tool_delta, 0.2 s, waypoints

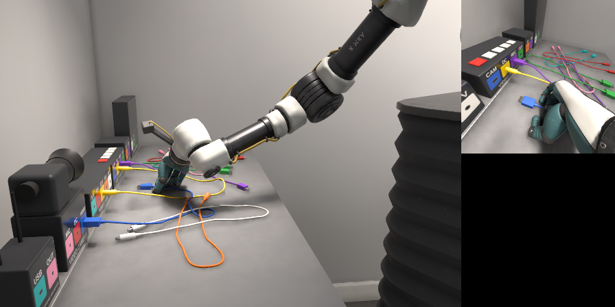R -200 356 927, -47 88 -3, -7 0 100, 17, tips 17 24 106, 17 69 108, 6 43 74, -10 40 66, -22 39 60. Base. Camera 1132, 0 26 96, 100 0 0

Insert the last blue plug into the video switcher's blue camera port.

R501500502500500500493t501505500i501495500m500500500r500500500l500500500
